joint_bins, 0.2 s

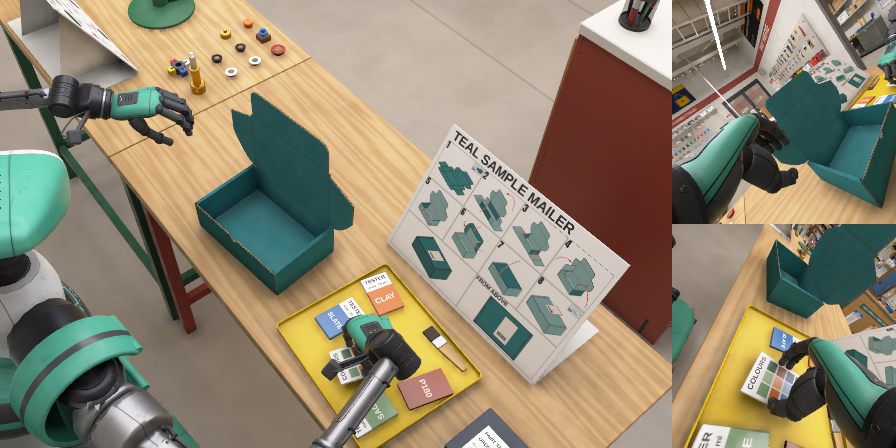R joints 94 85 -88 97 122 -64 -63, 478 -366 859, 0 2 -100, 42 91 2, 52, tips 15 13 124, 24 79 125, 7 81 125, -11 43 57, -22 42 51. L joints 89 91 -68 135 85 -25 11, 491 173 1035, 44 -35 -82, -64 52 -57, 37, tips 15 -21 124, 21 -73 125, 4 -73 125, -12 -73 121, -27 -75 109. Torso joints 181. Base. Camera 20 -780 2048, 43 44 -79, 72 -69 0

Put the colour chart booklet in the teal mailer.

132 129 133 129 127 121 133 99 128 128 128 128 128 128 128 128 128 128 128 128 128 128 128 128 127 128 128 127 128 128 99 128 128 128 128 128 128 128 128 128 128 128 128 128 128 128 128 128 128 128
